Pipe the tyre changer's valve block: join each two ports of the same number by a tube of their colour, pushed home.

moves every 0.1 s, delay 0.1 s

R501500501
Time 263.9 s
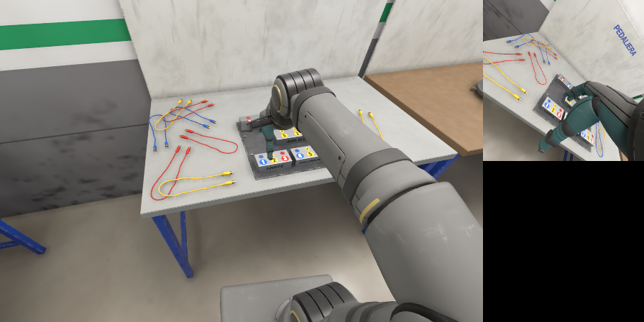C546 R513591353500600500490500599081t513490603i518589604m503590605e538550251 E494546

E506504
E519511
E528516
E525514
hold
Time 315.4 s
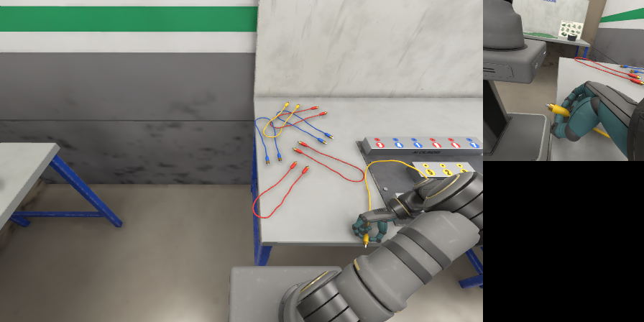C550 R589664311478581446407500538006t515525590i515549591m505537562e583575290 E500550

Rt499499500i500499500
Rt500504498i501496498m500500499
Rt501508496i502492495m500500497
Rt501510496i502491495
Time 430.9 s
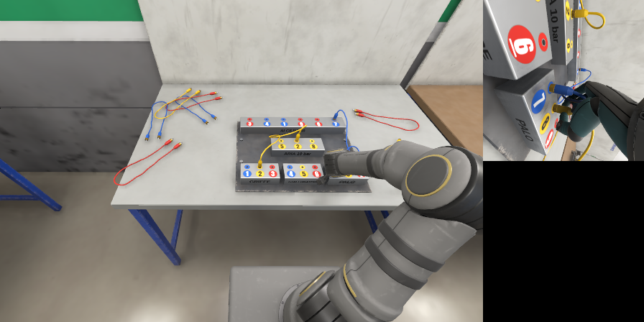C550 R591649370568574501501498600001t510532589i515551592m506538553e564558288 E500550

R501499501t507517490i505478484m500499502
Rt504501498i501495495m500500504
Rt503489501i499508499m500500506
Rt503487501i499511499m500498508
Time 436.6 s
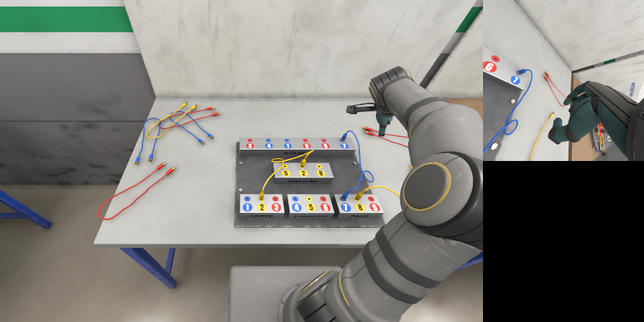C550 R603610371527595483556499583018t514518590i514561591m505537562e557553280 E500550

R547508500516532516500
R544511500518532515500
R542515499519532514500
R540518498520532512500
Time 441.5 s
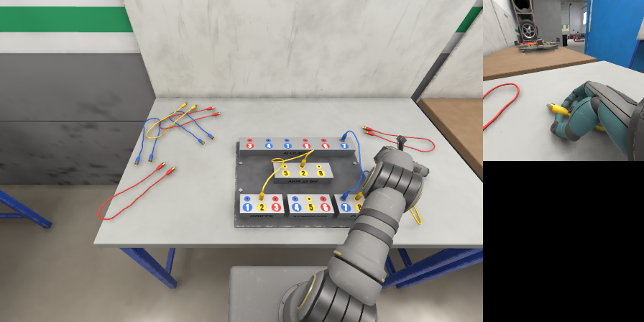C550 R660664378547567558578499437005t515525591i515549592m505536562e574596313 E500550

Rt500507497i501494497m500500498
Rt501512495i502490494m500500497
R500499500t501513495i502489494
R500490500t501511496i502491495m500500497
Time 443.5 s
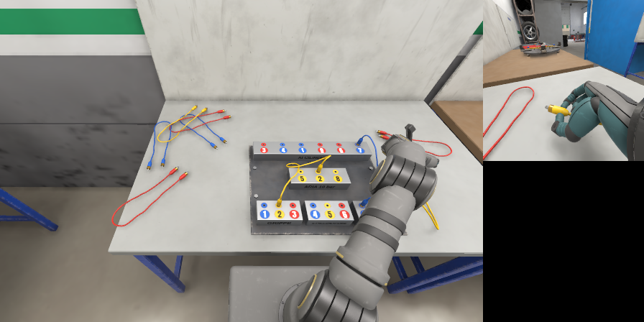C550 R660652378547567558578500437004t515526590i516547592m505538553e574588310 E500550

B515532501
B507517500
hold
hold
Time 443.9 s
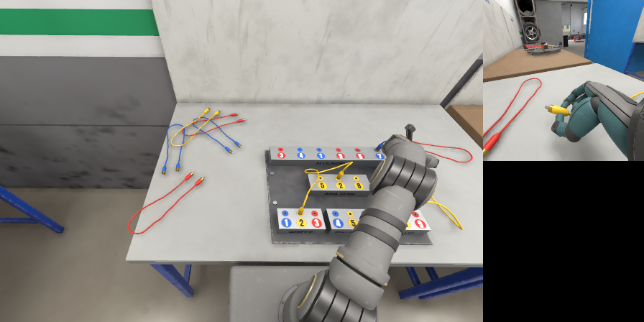C550 R660652378547567557578499437004t515526590i516547592m505538553e575588310 E500550

hold
hold
hold
hold
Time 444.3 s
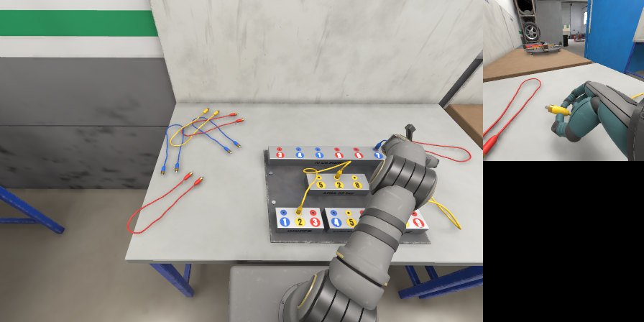C550 R660652378547567558578500437004t515526590i516547592m505538553e574588310 E500550

R498483499498499501500
R495466498495497504500
R489444497489492508500
R484431495482488513500
R479426494476484516500
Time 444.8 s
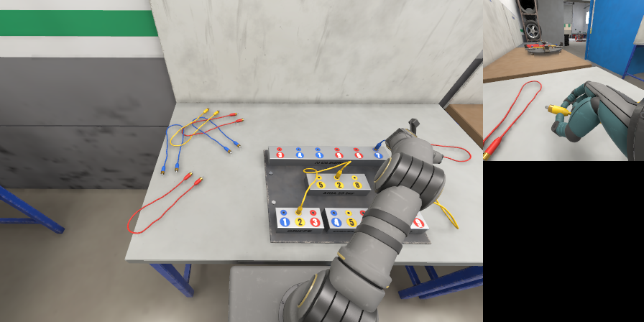C550 R659644377544571556579499439004t515526590i516547592m505538553e573583307 E500550

R475428494472482517500m500500499
R469435492469480517500t501508497i502492496
R463444491468480516500t501509496i502491495
R457455489467480514500t501511496i501490494
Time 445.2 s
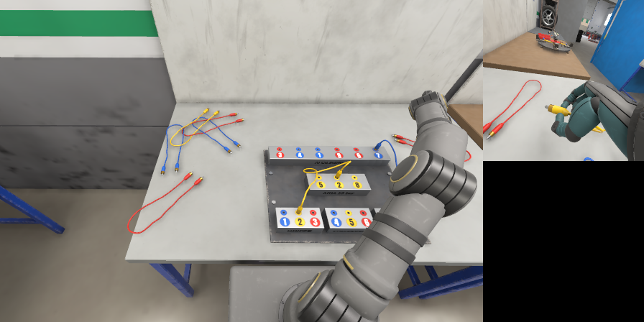C550 R651623375522589540588499453003t515526590i516547592m505538553e574576301 E500550

R452466487466480513500t501512495i500489493
R447478486465480510500t502513494
R444487485465480509500i502488493
R442494485464481506500
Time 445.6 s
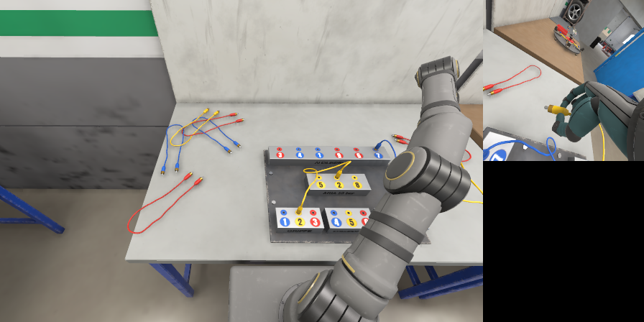C550 R637611370503600509596499473003t514527590i518547592m505538553e571575303 E500550

R441498485464481504500
R439502484464481502500
R437506483464481501500
R436516483464481499500
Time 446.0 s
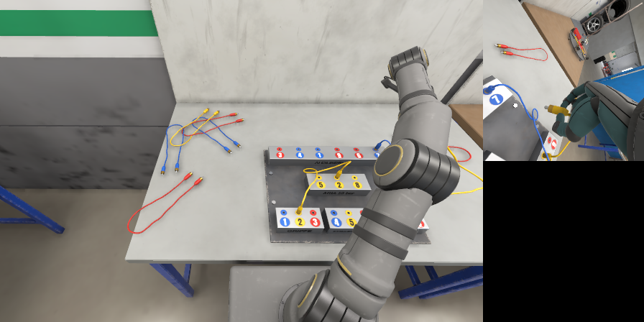C550 R619610365500596472600499494003t514527590i516547592m505538553e565571303 E500550

R438529483464481497500
R449547487467482496500
R463562491471485495500
R478567494480490496500t503511495i501490494
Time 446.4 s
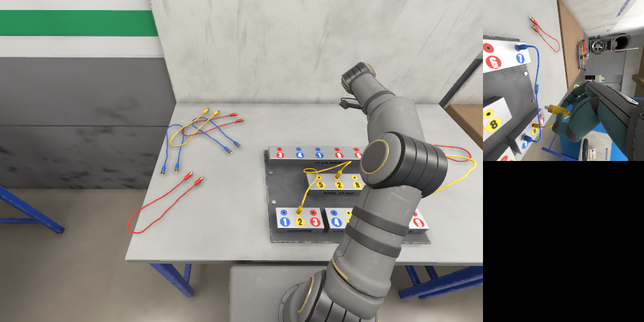C550 R600616359511579440599498515003t514527590i516547592m505538553e558567304 E500550

R488565497t503507497i501493496
R494554498i500494496
R498543499499499500500t502508497i500492496
R499527499t501506498i500494497
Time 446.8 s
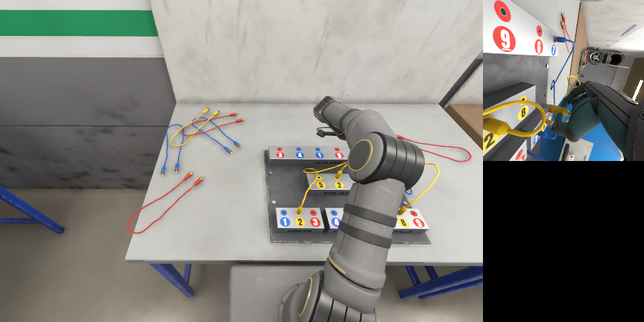C550 R595636357519567428597498524003t515527590i516548592m505538553e557573310 E500550

R500514500t500506498
hold
hold
R500500500
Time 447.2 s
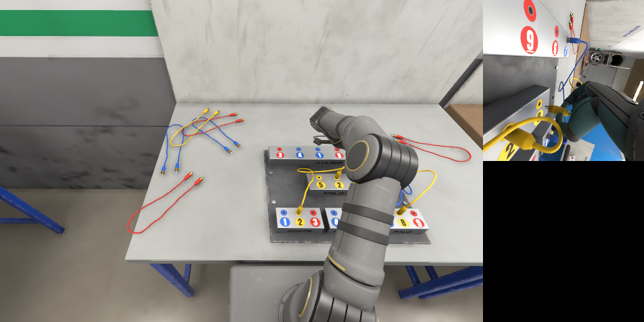C550 R595643357519567428597498525003t514527590i515548592m505537553e557575311 E500550

hold
hold
R500501500502500500500
R500503500503500500500
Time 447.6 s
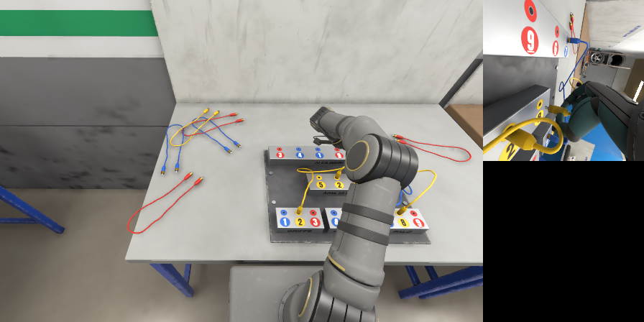C550 R594643357519567428597498525003t514527590i515548592m505537553e558575311 E500550

R500505500505500500500
R500506499505500500500
R500506499
R500505499
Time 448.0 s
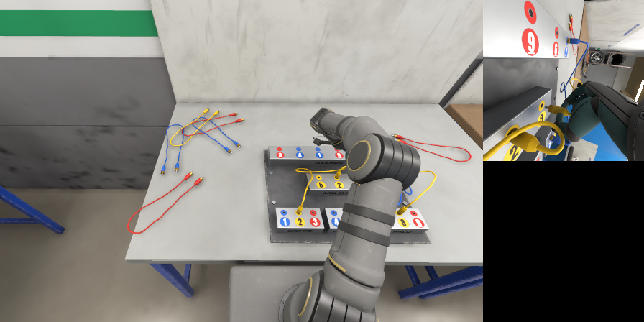C550 R594644357519570431597497524003t514527590i515548592m505537553e558575311 E500550

R500505500
R500505500
R500505500
R500505500t501507497i501493496
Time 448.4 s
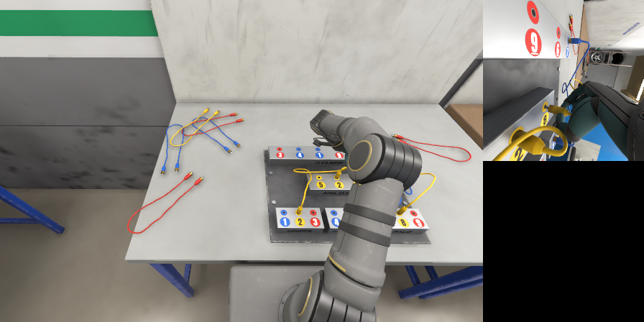C550 R594646357519571432597497524003t514527590i515548592m505537553e558575311 E500550

Rt502508497i502492495
Rt502509496i502491494
Rt502510496i502490494
Rt503511495i502489494
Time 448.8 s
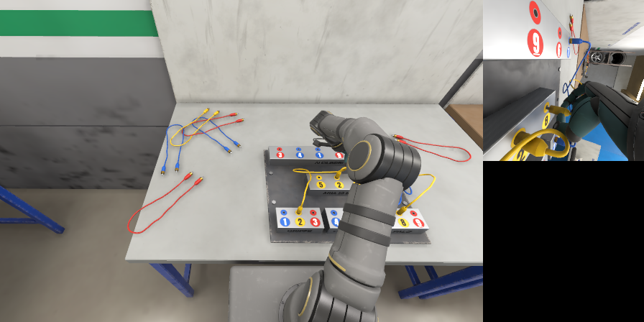C550 R594646357519571433597497524003t513527590i516548592m505537553e558575311 E500550

R500502499t503512495i502488493
hold
Rt503514494i503486492
R499504499t504518490i502482488
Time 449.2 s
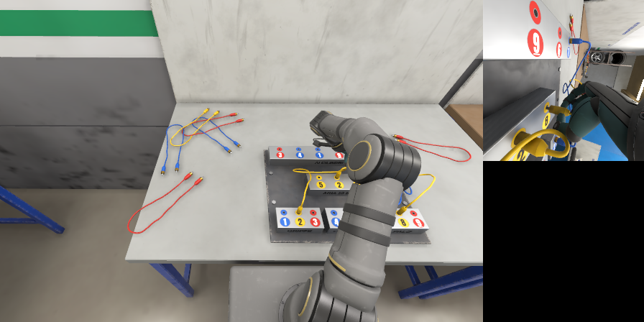C550 R595646357519571433597497524003t513527590i517548592m505537553e558575311 E500550

R498506499t504519489i502482487
R498507499
R498508498
hold
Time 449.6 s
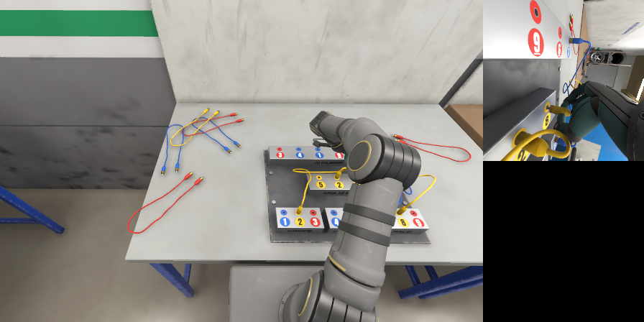C550 R594647357519571433597497524002t512528590i516548592m505537553e558575311 E500550

R498507499t505518490
hold
hold
hold
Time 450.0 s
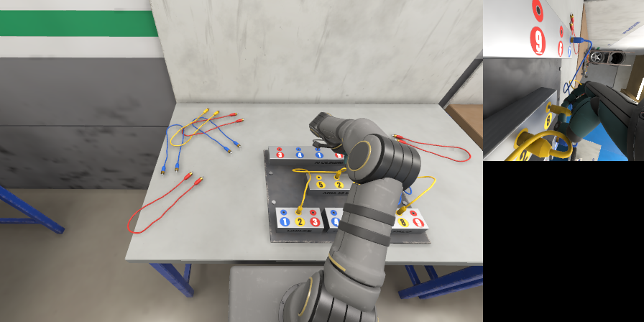C550 R594647357519571433597496524002t512529589i516548592m505537553e558575311 E500550

hold
R497507500t506521487i505479484
R497509500t507526482i506475478
R496510500t507527481i506474477
R496511500i507474477
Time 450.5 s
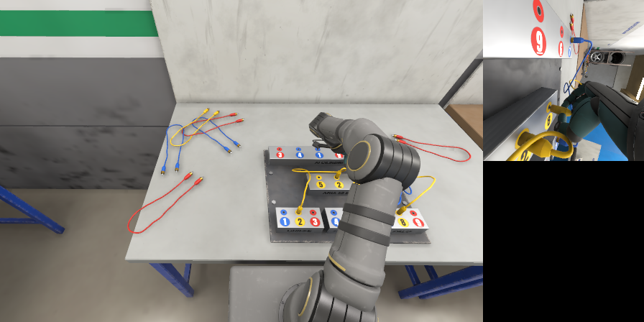C550 R594648357519572433597496524001t511529589i515548592m505537553e558575312 E500550

hold
hold
R496509501
hold
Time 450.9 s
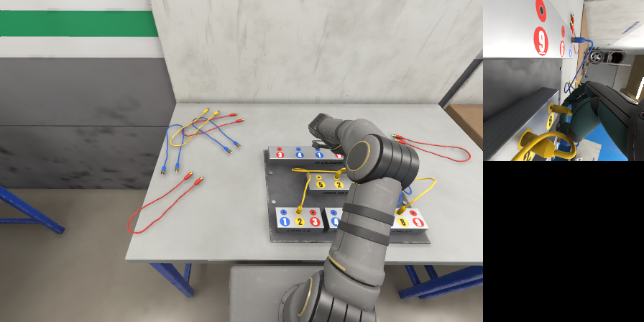C550 R594648357519572433597496524000t510531589i515550592m505537553e558576312 E500550

hold
hold
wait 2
R496509501
R495510502
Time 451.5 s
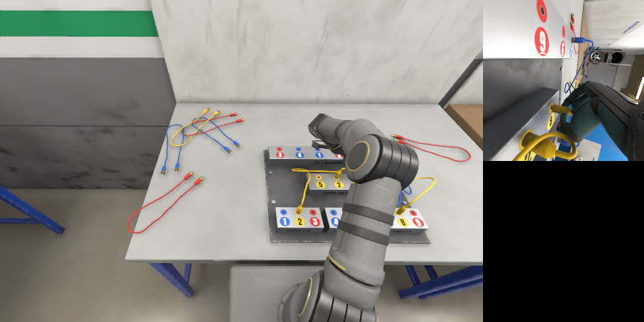C550 R594648357519572433597496524000t509531588i515550592m505537553e558576312 E500550

R494511502
R493512502
hold
hold
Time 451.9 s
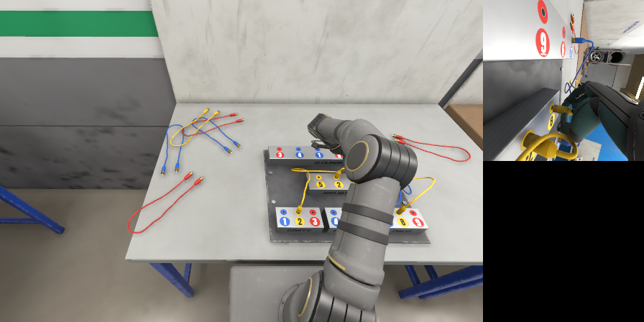C550 R594649358519572433597496524000t509532588i515551592m505538552e558576313 E500550

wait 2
R497504501
R499500500500500500500t510523483i507472477
R500499500t508517490i505478484m500500502
Rt506501499i502495495m500499504
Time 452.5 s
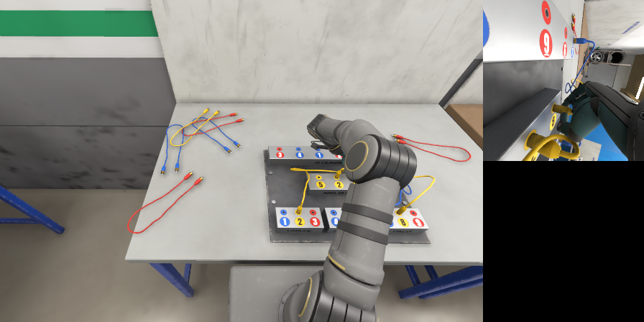C550 R593649357519572433597496523000t509532588i515551592m505538552e558576312 E500550

Rt504489503i499509499m500499506
Rt504486503i499511499m500500506
Rt503485503i498512500m500500507
Rt502488500i499506500m500500506
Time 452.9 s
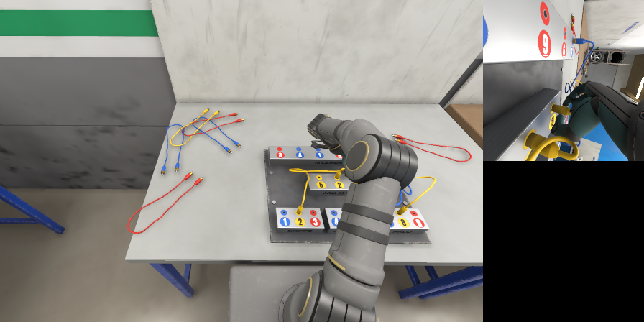C550 R594649357519572433597496523013t514522591i515558591m505537557e558576312 E500550

Rt501492499i499501500m500500506
R500501499m500501506
R500499501m500501507
R499496504t500500499i500499500m499502507
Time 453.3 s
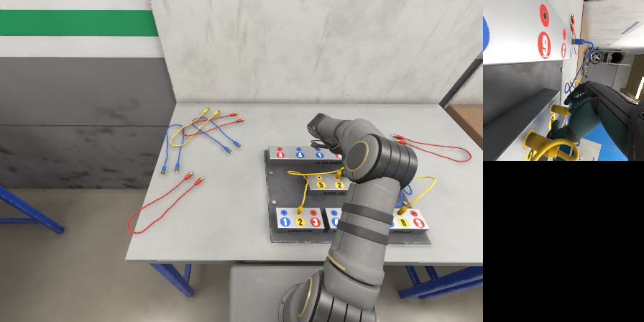C550 R593649357520572433597496524023t515513590i514561591m506536561e558576312 E500550

R498490508
R497482513t500502499m499502504
R496470517t500502500m500500501
R496460517t500503500m500500499
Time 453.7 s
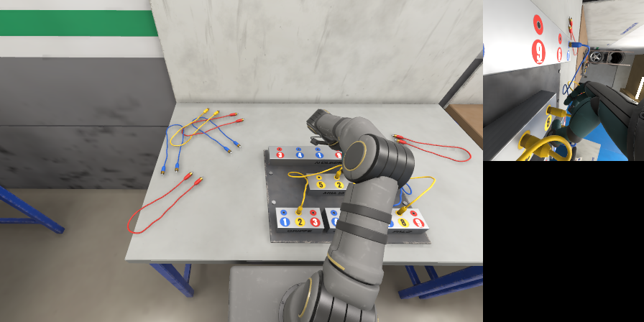C550 R593644361519571433597496524022t515515590i514561591m505537567e557577313 E500550

R496452515
R497449511t499502500m500499498
R498452507m500500498
R499458504t499501501
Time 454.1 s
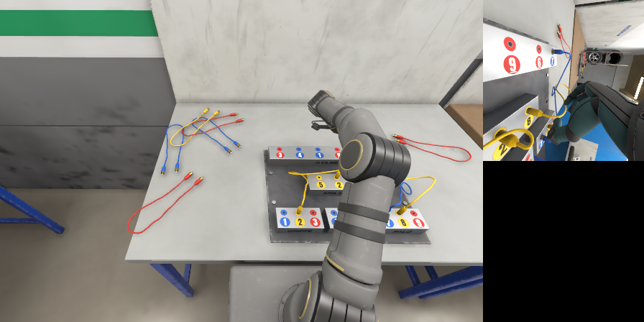C550 R592631364519572433597496524019t515517590i514561591m505537566e555575312 E500550

R499471502m500500498
Rm500500498
R500493501
hold
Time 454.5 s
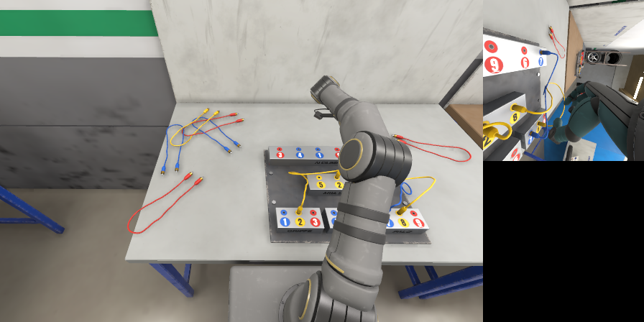C550 R591622365519572433597496524018t514518591i514561591m505537563e554574311 E500550

hold
hold
R501486500t500497500i500503500
R501474500t498492500i499508500
R500472500t499487505i499514506
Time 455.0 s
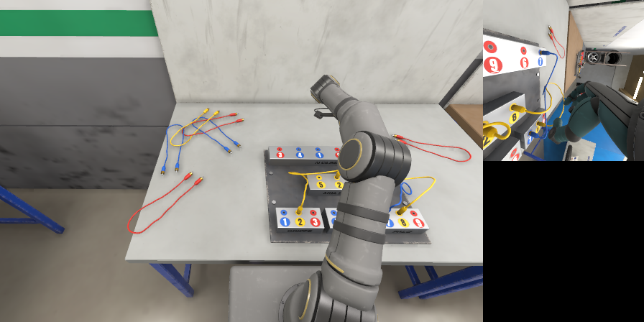C550 R591621365520571433597496524020t514517591i514562591m505537563e553573311 E500550

Rt499485510i499517512
Rt500485513i500514513
Rt501491509
Rt500495504
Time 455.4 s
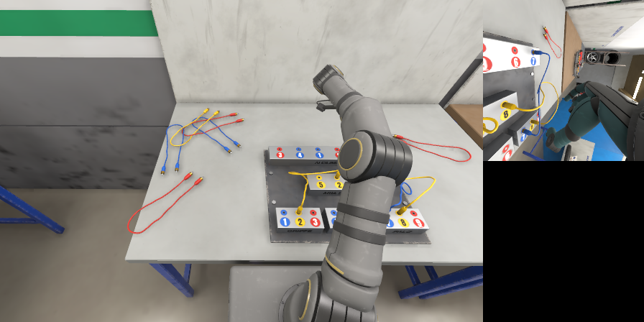C550 R591615365519572433597496524044t513502600i512580603m505537563e553572311 E500550

hold
Rt499499500 B500499500
B500494500
B500484500
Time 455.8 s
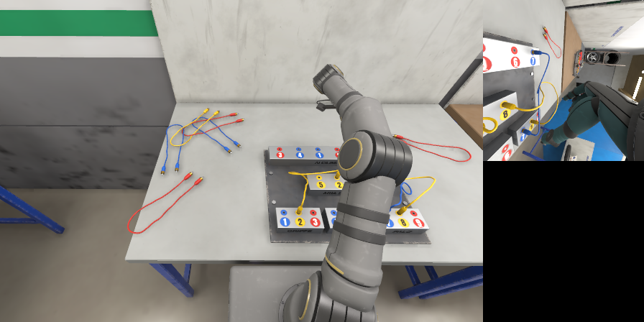C550 R591615365520571433597496524050t513497604i513582606m505537563e554572311 E500550

B500472500
B500460500
B500450500
B500441500
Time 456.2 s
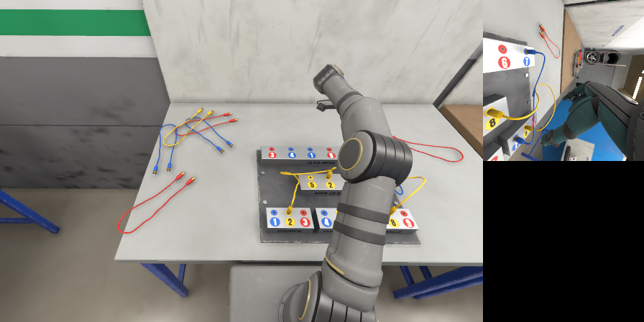C550 R592614365520571433597495524050t512497604i513582606m505537563e554572311 E500550

B500435500
B500431500
B500430500
B500430500
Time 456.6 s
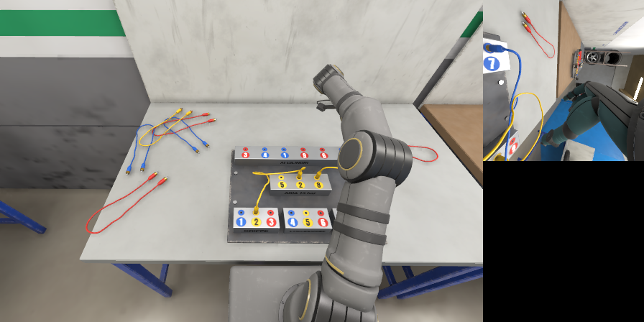C550 R591615365520571433597496524050t512497604i513582606m505537563e553572311 E500550

B500433500
B500438500
B500446500
B500454500
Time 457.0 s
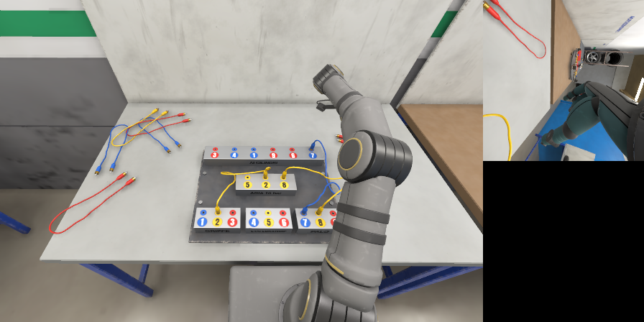C550 R591615365519572433597496524050t512497604i513582606m505537563e555572311 E500550

B501465500
B501476500
B500489500
hold
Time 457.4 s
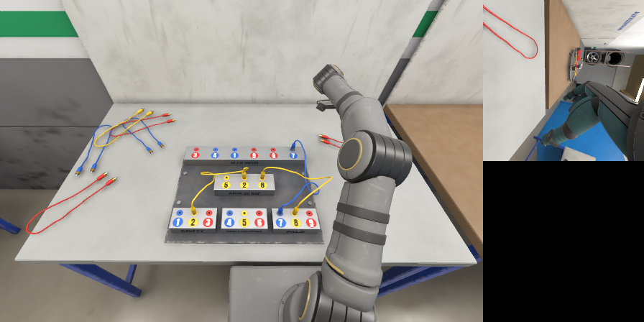C550 R591615365519572433597496524050t512497604i513582606m505537563e552572311 E500550

hold
hold
hold
hold
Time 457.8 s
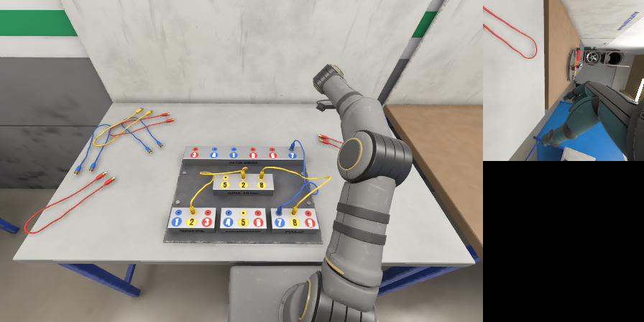C550 R591615365520571433597496524050t512497604i513582606m505537563e553572311 E500550

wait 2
R501500501
R504500505502498498500
R509500511506495496500
R515500519510491494500
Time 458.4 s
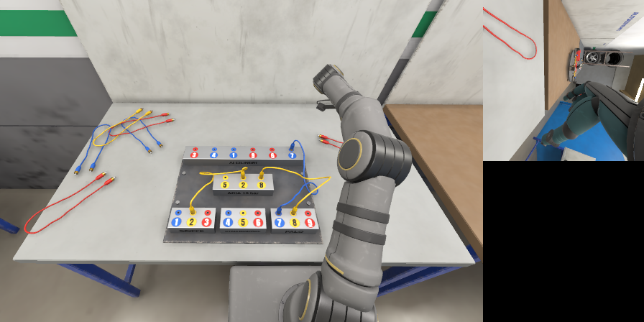C550 R592615366521572434597495524050t512497604i513582606m505537563e553573311 E500550

R520498528514487492500
R523496537517483490500
R524493547521479489500
R523490556524474488500
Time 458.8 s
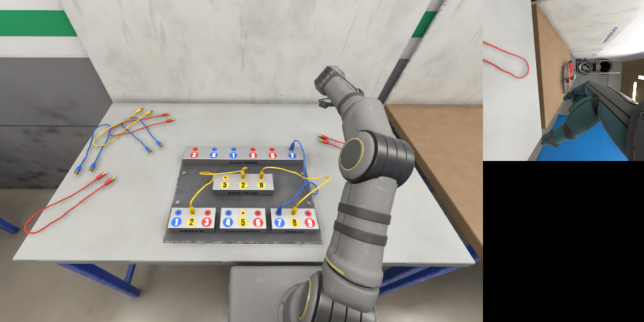C550 R599614377538579451591480537050t512497604i513582606m505537563e553572310 E500550

R519487564526468488500e507495493
R511483571527463489500
R499481575526457491500
R483480576524453493500
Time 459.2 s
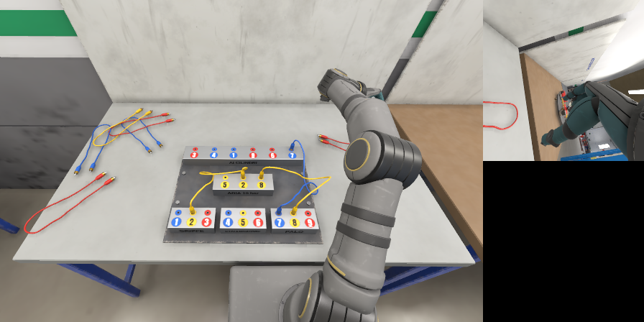C550 R605610399558581490570457557050t512497604i513582606m505537563e555571308 E500550

R467483572521448496500
R450489565516445499500
R435497553510442503500
R423507537504441506500
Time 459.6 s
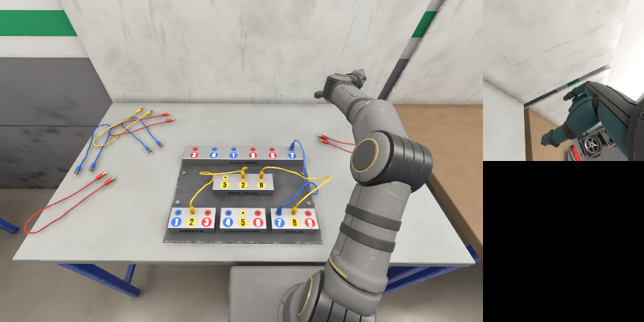C550 R595605419555577532536443574050t512497604i513582606m505537563e556569306 E500550

R422516519498443511500
R442523504495454520500e511499494
R472524495492470528500e513504498
R500524489489486533500e515509501
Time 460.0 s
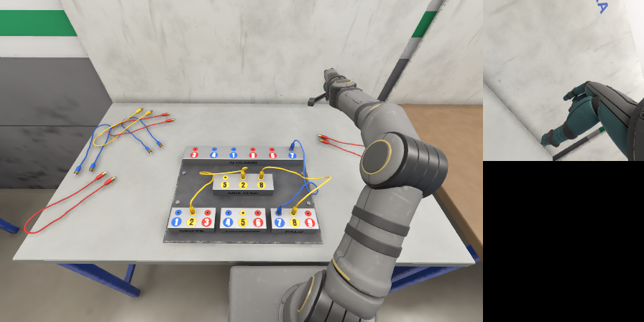C550 R572611427515583554498445584050t512497604i513582606m505537563e559568304 E500550

R519526485485497534500e516512503
R528528481482505532500e516512503
R532528478480509530500e515512503
R532528476479512526500e513511502
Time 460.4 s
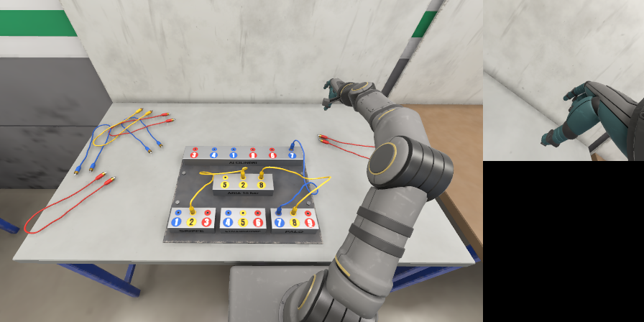C550 R576618422487590543511459590050t512497604i513582606m505537563e563570304 E500550

R532526475479513523500e512510502
R530524476480514519500e510509501
R528520477482514515500e509507501
R524517480485513511500e507506501
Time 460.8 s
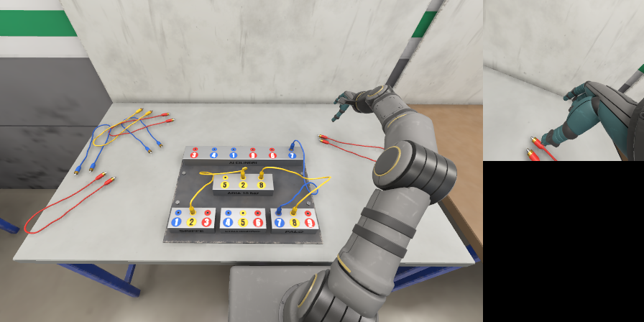C550 R585626414470592526531484594050t512497604i513582606m505537563e567574305 E500550

R519513484488511508500e505504500
R513509489492508505500
R508505494
hold
